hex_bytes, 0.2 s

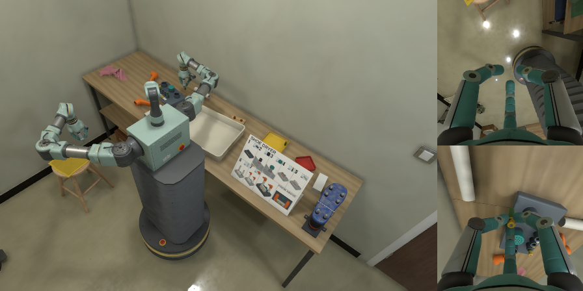R -195 1279 1727, 0 100 6, -89 3 -46, 8, tips 0 -10 145, 12 7 145, -9 5 146. L -785 1292 1160, 6 100 3, 47 -6 88, 26, tips 0 21 146, 18 -10 147, -18 -10 147. Base. Camera 1429, 4 75 66, 100 -5 0

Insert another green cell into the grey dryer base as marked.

7049F17F282783682BF04800800800800800800800800800800800800800800800D0E800800800800800800800800800800800800
